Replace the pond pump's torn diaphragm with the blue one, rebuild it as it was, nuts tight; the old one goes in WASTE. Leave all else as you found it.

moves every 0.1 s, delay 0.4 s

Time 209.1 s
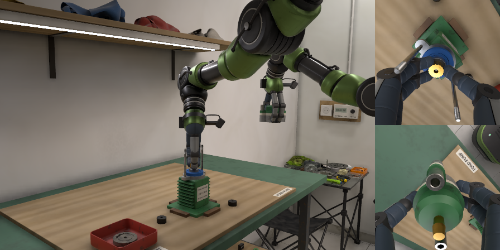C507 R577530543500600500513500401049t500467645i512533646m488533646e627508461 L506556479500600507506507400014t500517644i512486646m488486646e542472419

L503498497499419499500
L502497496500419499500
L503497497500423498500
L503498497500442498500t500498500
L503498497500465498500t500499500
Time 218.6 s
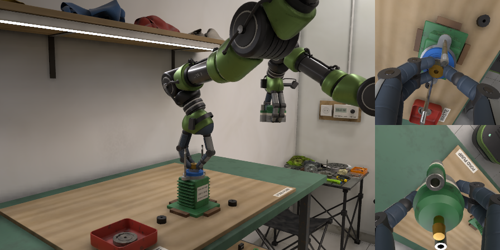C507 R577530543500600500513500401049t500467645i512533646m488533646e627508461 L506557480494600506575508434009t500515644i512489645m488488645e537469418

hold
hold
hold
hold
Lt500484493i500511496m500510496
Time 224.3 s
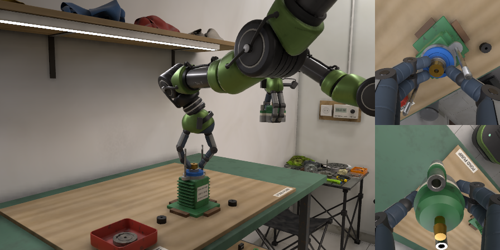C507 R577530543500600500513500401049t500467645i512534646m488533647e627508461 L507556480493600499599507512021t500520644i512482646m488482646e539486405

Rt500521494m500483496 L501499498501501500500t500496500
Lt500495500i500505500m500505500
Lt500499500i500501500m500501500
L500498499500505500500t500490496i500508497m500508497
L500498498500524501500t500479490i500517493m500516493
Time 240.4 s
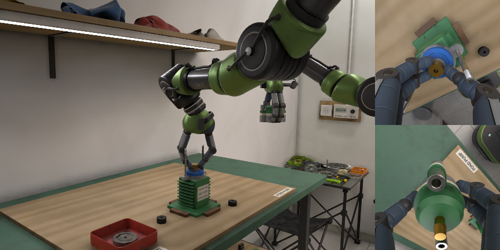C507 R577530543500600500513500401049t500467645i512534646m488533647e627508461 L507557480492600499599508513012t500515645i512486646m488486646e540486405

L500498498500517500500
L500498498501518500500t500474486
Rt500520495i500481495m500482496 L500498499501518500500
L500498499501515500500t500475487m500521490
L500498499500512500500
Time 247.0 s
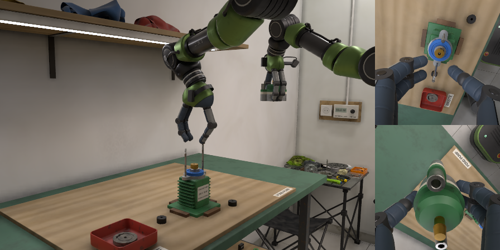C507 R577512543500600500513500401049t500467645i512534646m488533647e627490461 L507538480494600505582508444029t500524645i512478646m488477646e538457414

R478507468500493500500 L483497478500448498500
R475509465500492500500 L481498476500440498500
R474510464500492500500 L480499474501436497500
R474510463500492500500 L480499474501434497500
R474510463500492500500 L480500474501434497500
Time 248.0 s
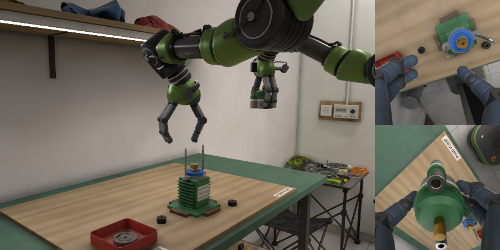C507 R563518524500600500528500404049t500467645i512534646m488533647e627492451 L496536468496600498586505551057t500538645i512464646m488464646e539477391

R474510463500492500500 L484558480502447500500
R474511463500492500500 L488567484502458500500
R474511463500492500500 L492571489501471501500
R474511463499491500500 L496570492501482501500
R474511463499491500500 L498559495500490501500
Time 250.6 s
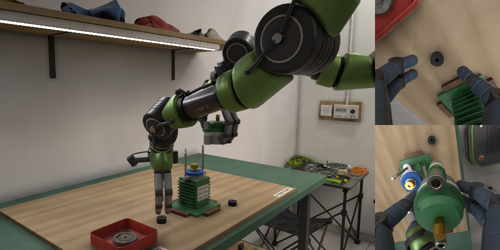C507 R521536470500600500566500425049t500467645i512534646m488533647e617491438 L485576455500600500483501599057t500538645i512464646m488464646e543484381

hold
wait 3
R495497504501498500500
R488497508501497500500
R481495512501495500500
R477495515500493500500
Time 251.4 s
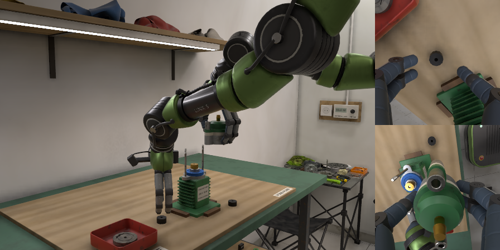C507 R521536470500600500566500425049t500467645i512534646m488533647e617492438 L485576456500600499483501599057t500538645i512464646m488464646e543484381

R475494516500492500500
R475494517500492500500
R477495515500492501500
R480497513500493501500
R485502510
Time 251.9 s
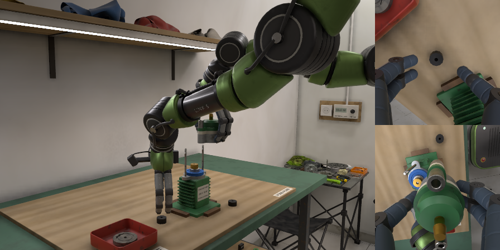C507 R515535474500600500570500429049t500467645i512534646m488533647e611489440 L485576456500600499483501599057t500538645i512464646m488464646e543484382

R489507507500497500500
R495512504
R498514502
R500510500
hold
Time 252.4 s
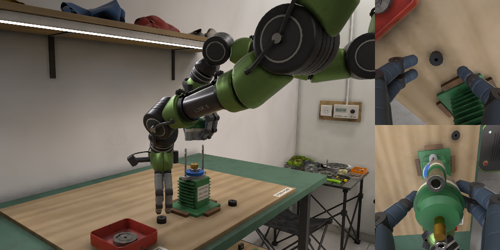C507 R507535479500600500576500435049t500467645i512534646m488533647e604485443 L485576456500600499483501599057t500538645i512464646m488464646e543484381

hold
hold
hold
R501499500
R501500500500499501500
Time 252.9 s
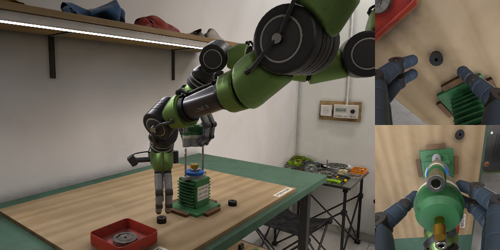C507 R506539480500600500577500436049t500467645i512534646m488533647e603484444 L485576456500600499483501599057t500538645i512464646m488464646e543484381

hold
R501501500
R501502500
R501503500
R501503500
R501504500
R501505500
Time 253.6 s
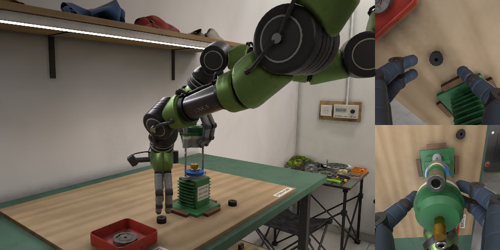C507 R506540480500600500577500436049t500467645i512534646m488533647e603484444 L485576456500600499483501599057t500538645i512464646m488464646e543484381

R501505499
R502506499
R501506499
R502506499
R501506500
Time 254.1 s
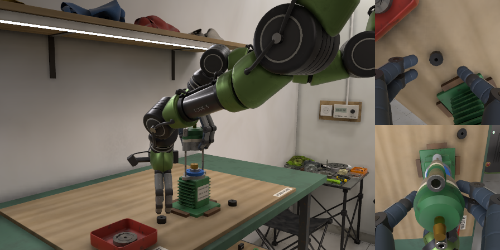C507 R506543480500600500577500436049t500467645i512534646m488533647e603484444 L485576456500600499483501599057t500538645i512464646m488464646e543484381

R501506500
R501506500
R501506500
R502506499
R502506499
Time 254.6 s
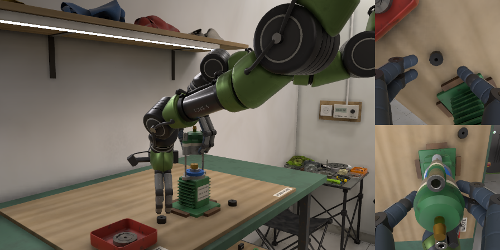C507 R506545480500600500577500436049t500467645i512534646m488533647e603484444 L485576456500600500483501599057t500538645i512464646m488464646e543484381

R502506499
R501506499
R501506500
R501506500
R501506500
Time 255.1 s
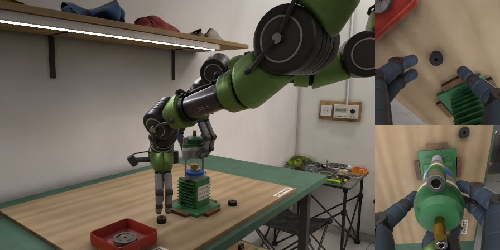C507 R506548480500600500577500436049t500467645i512534646m488533647e603484444 L485576456500600499483501599057t500538645i512464646m488464646e543484381

R501506500
R502506499
R502507499
R502506499
R501506500
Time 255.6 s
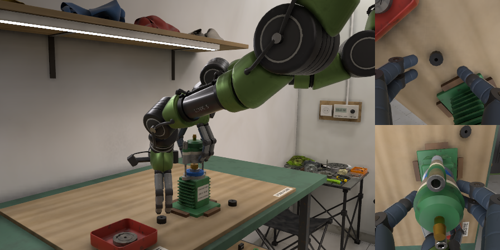C507 R506551480500600500577500436049t500467645i512534646m488533647e602484444 L485576456500600499483501599057t500538645i512464646m488464646e543484381

R501506500
R501506500
R501506500501500500500
R501506499
R501506499
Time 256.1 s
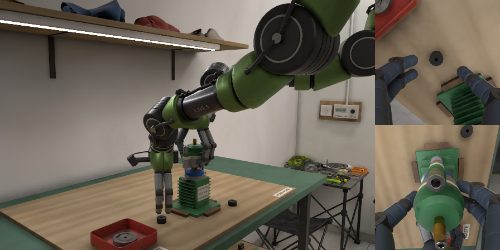C507 R506554480500600500577500436049t500467645i512533646m488533647e602484444 L485576456500600499483501599057t500538645i512464646m488464646e543484381

R501506499
hold
hold
hold
hold
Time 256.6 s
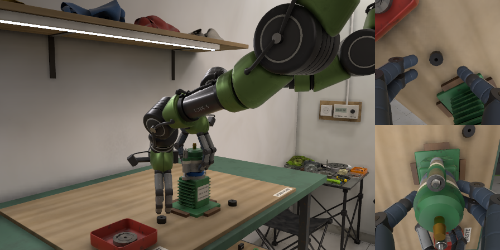C507 R506557480500600501577501436049t500467645i512533646m488533647e601483444 L485576456500600499483501599057t500538645i512464646m488464646e543484381

L501502499t500495500i500505500m500505500
L501506499
L500514499t500495500i500505500m500505500
L501520499t500495500i500505500m500505500
L501521499t500495500i500505500m500505500
L501518499t500495500i500505500m500505500
Lt500495500i500505500m500505500
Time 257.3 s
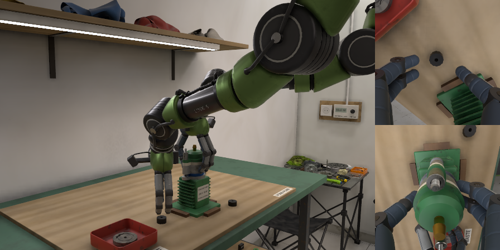C507 R506558480500600501577501436049t500467645i512533646m488533647e601483444 L485577455500600500483500599049t500534645i512468646m488467646e542484382

L501505499t500495500i500505500m500505500
Lt500495500i500505500m500505500
Lt500496500i500505500m500505500
Lt500496500i500505500m500505500
Lt500496500i500505500m500505500
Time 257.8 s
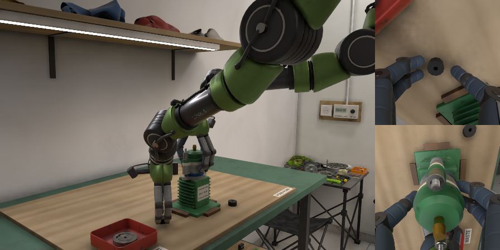C507 R506558480500600501577500436049t500467645i512533646m488533647e601483444 L485584455500600499483501599035t500526645i512474646m488474646e538479387

Lt500496500i500505500m500505500
Lt500496500i500505500m500505500
Lt500496500i500505500m500505500
Lt500499500i500501500m500501500
Lt500496499i500503499m500502499
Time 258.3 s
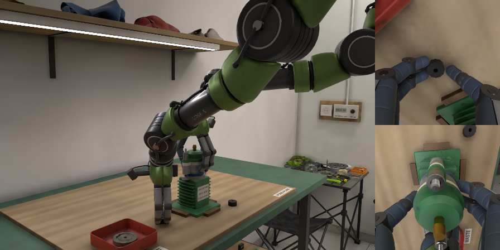C507 R506558480500600501577500436049t500467645i512533646m488533647e601483444 L485585455500600500483500599021t500520645i512482646m488481646e537479387

L503498498t500492497i500505498m500505498
Lt500490496i500507497m500507497
hold
Ri500481496m500482495 Li500508497m500508497
Lt500491497
hold
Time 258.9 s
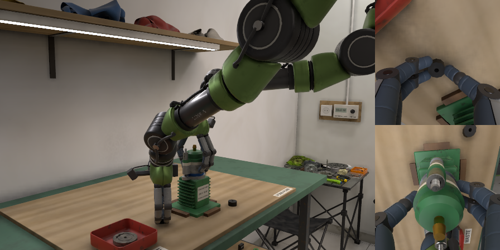C507 R506558480500600501577500436049t500467645i512533646m488533647e601483444 L485585455500600499483501599016t500517645i512484647m488484646e538479387

hold
R501499500t500510498i500490498m500491498
Rt500501500i500500501m500500501
Rt500499500i500501500m500501500
R501498500t500498500i500503500m500502500 L501497500
R502489499t500497500i500503500m500503500 L501488500
R502477500t500497500i500503500m500503500 L501477500
R503460500 L502460499
R505446500500501500500t500498500i500501500 L503446499
R516440502500502500500m500501500 L504435500
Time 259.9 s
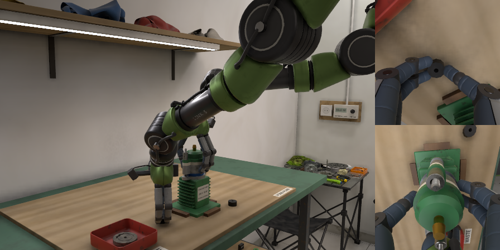C507 R506558480500600501577501436054t500464645i512536647m488535647e601483444 L485584455500600500483501599015t500517645i512484646m488484646e538480386

R529442505500504500500 L507429503500498500500
R546457509499507500500t500499500 L511428509500497500500
R558475512499509500500 L517430515500495500500
R564498513499510499500 L524434523500493500500
R561519512500509499500 L530439528500491500500
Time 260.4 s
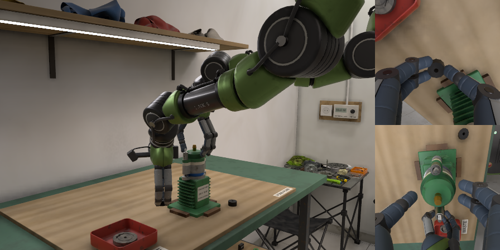C507 R508542481499600501576501435059t500461645i512538647m488538647e606486443 L485568456500600500484500599015t500517645i512484646m488484646e547487378

R548540509500507499500 L534444533500490500500
R531556506 L535450535500489500500
R517567503 L533459533502490501500
R508573500500501500500 L528471528504491502500
R503573499 L521492519
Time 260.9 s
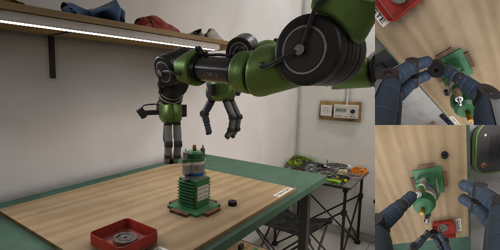C507 R528537485499600500569501427060t500461645i512538647m488538647e623493441 L493543463500600500476500597015t500517645i512484646m488484646e552489378

R502569499 L513511512502496501500
R501556498 L507521505499498499500
R501543499 L503521502497499498500
R501526499 L501514500
R501514499
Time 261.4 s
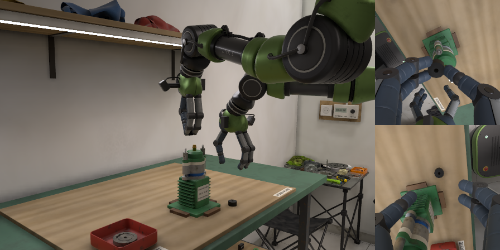C507 R534562486500600500567500425060t500461645i512538647m488538647e625494440 L503531474498600503465497594015t500517645i512484646m488484646e555488382

L501503499
hold
hold
R501499499
hold
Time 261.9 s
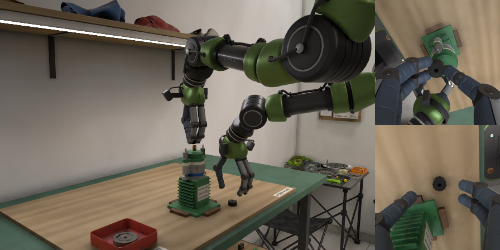C507 R534576486500600500567500425060t500461645i512538647m488538647e622493441 L504537475500600500464500593015t500517645i512484646m488484646e555487383

hold
L500500500
R500499499 L499500500
hold
hold
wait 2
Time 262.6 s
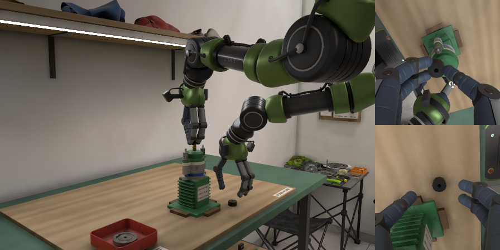C507 R534576486500600500567500425060t500461645i512538647m488538647e622493441 L505538475500600500464500593015t500517645i512484646m488484646e555487384

L497501498
L493502496
L489504494
L488504494
hold
hold
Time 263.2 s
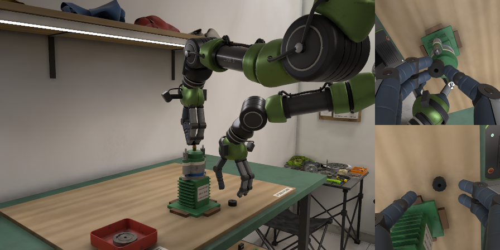C507 R534576486500600500567500425060t500461645i512538647m488538647e622493441 L503538475500600500464500593015t500517645i512484646m488484646e555487384

L499500498500499500500
R501499500
hold
hold
hold
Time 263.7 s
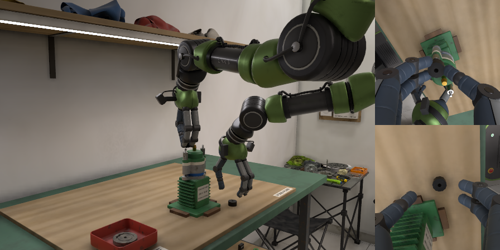C507 R534576486500600500567500425060t500461645i512538647m488538647e622493441 L500539473500600500464500593015t500517645i512484646m488484646e553487384

L500500499
L500502499499501500500
hold
L501503500
L501504500
L501505500
L501506499
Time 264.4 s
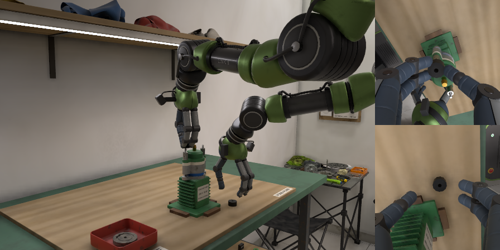C507 R534576486500600500567500425060t500461645i512538647m488538647e622493441 L500540473500600500463500593015t500517645i512484646m488484646e553487384

L501506499
hold
hold
hold
L501500499501512500500
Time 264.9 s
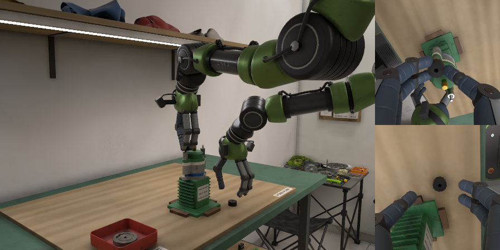C507 R534576486500600500567500425060t500461645i512538647m488538647e622493441 L500542473500600499464501593015t500517645i512484646m488484646e553487384

L501500499500525499500
L501500499500545499500
L501500499500562500500
L501500499501573500500
L502500499501579500500
L502500500500581500500
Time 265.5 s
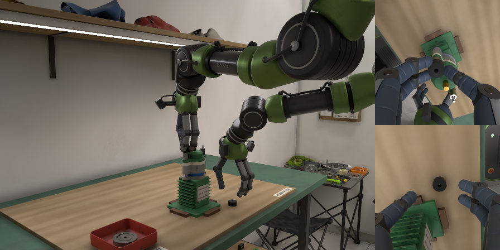C507 R534576486500600500567500425060t500461645i512538647m488538647e622493441 L500542473500600499476501597015t500517645i512485646m488485646e551486384

L502500500499582500500
L502500499499583501500
L502500499499583502500
L502500498499582503500
L502500498499582503500
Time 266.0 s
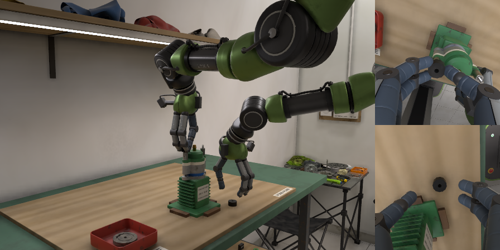C507 R534576486500600500567500425060t500461645i512538647m488538647e622493441 L500542473498600498564503577015t500517645i512485646m488485646e541477393

L501500498500582502500
L501500498500582501500
L501500498499582500500
L500500498499582500500
L500500498499583500500
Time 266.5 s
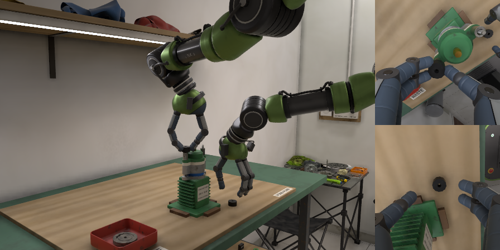C507 R534576486500600500567500425060t500461645i512538647m488538647e622493441 L500543473493600502598508481015t500517645i512486646m488485646e535462408

L500500498499583500500t500490497m500505499
L500500498498582501500
L500500499497582502500
L500500499496582503500
L500499500496582504500
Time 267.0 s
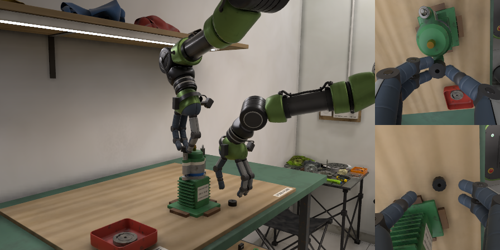C507 R534576486500600500567500425060t500461645i512538647m488538647e622493441 L500543473498600508531508405015t500518645i512486646m488486646e538456415

L500499500496582505500
L500499500497582505500
L500499500499583505500
L500499500500583504500
L500499500501582503500
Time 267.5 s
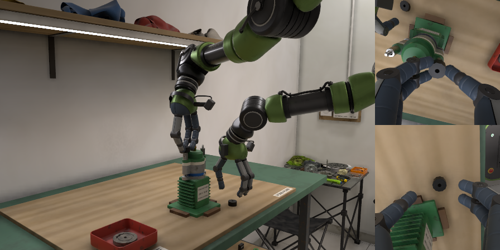C507 R534576486500600500567500425060t500461645i512538647m488538647e622493441 L500543473504600504432506427015t500518645i512486646m488486646e548471406

L500499500501580502500
L500499500502570502500
L500499500502557502500
L500499500502537502500
hold
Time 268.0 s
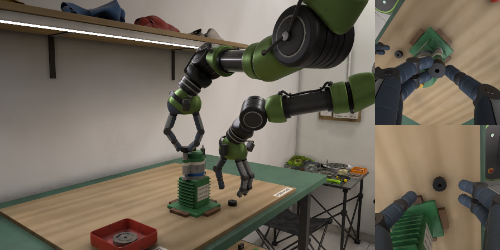C507 R534576486500600500567500425060t500461645i512538647m488538647e622493441 L500543473503600499403503524015t500518645i512486646m488486646e555484390

hold
hold
hold
hold
Lt500493498i500505498m500505498
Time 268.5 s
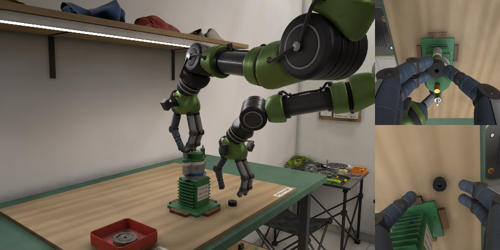C507 R534576486500600500567500425060t500461645i512538647m488538647e622493441 L500543473500600499434501575015t500517645i512486646m488485646e555487385

L501499500500498500500t500498499i500502499m500502499
L501496500500488500500t500501500i500499500m500499500
L501492500500475500500t500502500i500498500m500498500
L501488499500456500500t500503500i500497500m500497500
L500486499500439500500t500504500i500496500m500496500
L500488499500428501500t500506500i500493500m500493500
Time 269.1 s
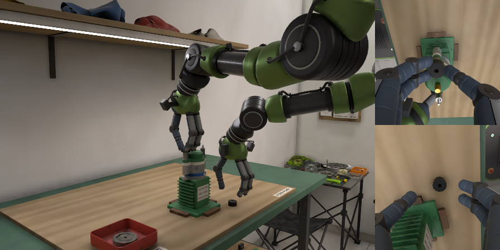C507 R534576486500600500567500425060t500461645i512538647m488538647e622493441 L500542473500600499433501574017t500518645i512484646m488484646e555487385

L500492499500422501500t500504500
L500496499500419501500
L500498499500418500500t500501500
L499498498501418499500
L499498497501419498500
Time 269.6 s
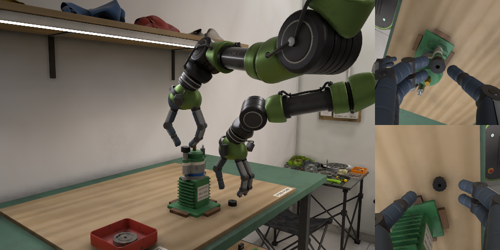C507 R534576486500600500567500425060t500461645i512538647m488538647e622493441 L500539473502600500401502510030t500525645i512477646m488477646e554482393

L500500497501419498500
L501502496501419499500
L502503497501419499500
L502502496500419500500
L502501497499419500500
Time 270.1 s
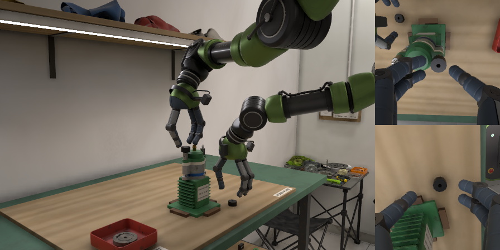C507 R534576486500600500567500425060t500461645i512538647m488538647e622493441 L500539473503600505443505418033t500525645i512476646m488475647e547469408

L502499497499418499500
L502497497499418499500
L502495497500418499500
L502493498499419498500
L502493498500419497500
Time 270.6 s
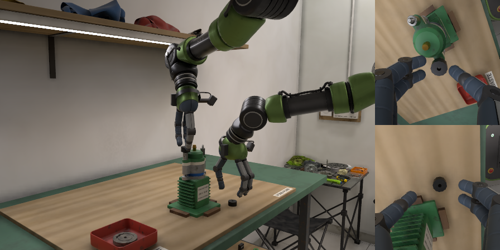C507 R534576486500600500567500425060t500461645i512538647m488538647e622493441 L500541473497600506543507410033t500525645i512476646m488475647e536454416

L503493499500419496500
L502496498501419495500
L502497499502419495500
L502498498502419496500
L502498499502419497500
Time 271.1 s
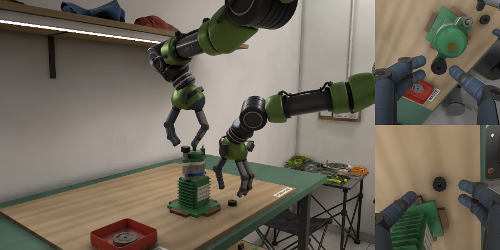C507 R534576486500600500567500425060t500461645i512538647m488538647e622493441 L500539473494600500600506495033t500525645i512476646m488475647e535465405

L502499499502419498500
L502503500502419499500
L501507500502421500500
L501509501502431501500
L500509501502444501500
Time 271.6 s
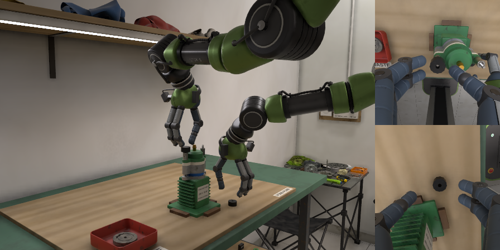C507 R534576486500600500567500425060t500461645i512538647m488538647e622493441 L500539473499600498553502585033t500525645i512476646m488475647e544480390

L501506502502464501500
hold
L501501500
L501500499500497500500
hold
